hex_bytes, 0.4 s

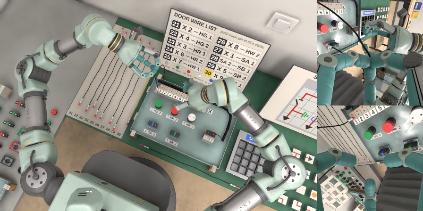R 94 944 290, -42 89 18, 7 23 -97, 44, tips 0 -30 132, 26 15 132, -26 15 133. L -11 840 364, 77 54 -34, 63 -69 35, 0, tips 0 6 133, 6 -4 134, -7 -4 134. Base. Camera 1196, 0 96 27, 100 0 0

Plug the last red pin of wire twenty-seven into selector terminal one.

76E8E081D8D06BC806B0980080080080080080080080080064386DB90800800800FFF800800800800800800800800800800800800
